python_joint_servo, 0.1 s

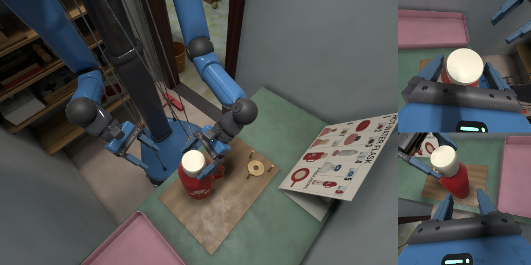R joints 17 -19 135 28 -81 144, 435 -214 310, 64 29 -71, 41 -91 0, 56. L joints -19 26 75 51 -90 104, 535 -119 288, -13 -77 -62, -99 16 0, 94. Torso joints 830. Base. Camera 741 -228 867, -41 29 -86, 65 75 -6
right.servo_j([0.293, -0.326, 2.359, 0.493, -1.408, 2.506])
right.gripper.move(0.056)
left.servo_j([-0.325, 0.450, 1.309, 0.883, -1.564, 1.816])
left.gripper.move(0.094)
torso.move(0.830)
base.move(0.000, 0.000, 0.000)

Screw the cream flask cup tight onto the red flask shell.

right.servo_j([0.293, -0.326, 2.358, 0.493, -1.408, 2.505])
left.servo_j([-0.333, 0.466, 1.346, 0.850, -1.612, 1.901])
